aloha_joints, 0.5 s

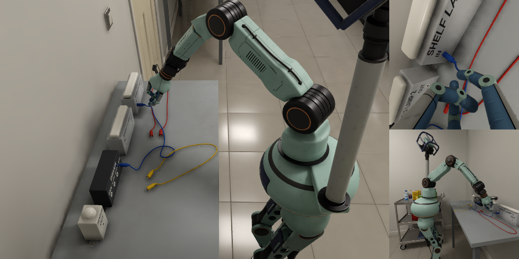R joints 40 49 87 59 27 91, 570 -368 75, 54 1 -84, -84 1 -54, 22, tips 0 28 103, 12 7 146, -12 7 147. Torso joints 322. Base. Camera 272 828 982, 6 -74 -67, -100 -5 -4
[0.699, 0.857, 1.512, 1.027, 0.478, 1.582, 0.15, 0.000, 0.028, 0.103, 0.012, 0.007, 0.146, -0.012, 0.007, 0.147, 0.322, 0.000, 0.000, 0.000]

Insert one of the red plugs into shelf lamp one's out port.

[0.706, 0.908, 1.332, 0.723, 0.883, 1.325, 0.15, 0.000, 0.028, 0.102, 0.012, 0.007, 0.146, -0.012, 0.007, 0.147, 0.322, 0.000, 0.000, 0.000]
